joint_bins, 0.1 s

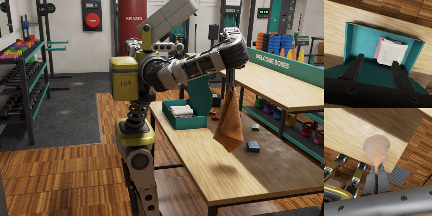R joints 122 45 -97 115 -68 93 32, 374 -155 422, 9 -1 -100, 62 -79 6, 3. L joints 70 95 -69 105 92 -91 11, 331 487 285, 0 0 -100, 0 100 0, 59. Torso joints 486. Base. Camera -219 -1322 750, 23 92 -33, 97 -24 2

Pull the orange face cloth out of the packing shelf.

129 127 127 127 128 128 140 0 128 128 128 128 128 128 128 137 128 128 128 128
